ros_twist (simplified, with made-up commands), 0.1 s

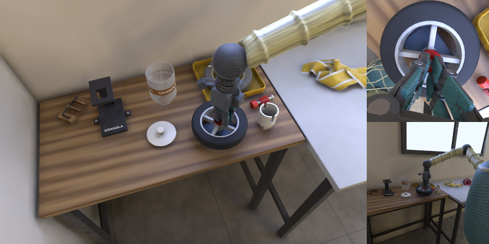R 642 -228 898, 1 1 -100, 9 -100 -1, 8. Camera 349 189 1612, 43 -37 -82, -71 -70 -6

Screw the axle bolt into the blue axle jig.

twist: {linear: {x: 0.006, y: 0.023, z: 0.000}, angular: {x: 0.00, y: 0.02, z: -1.94}}
gripper: {position: 0.000}
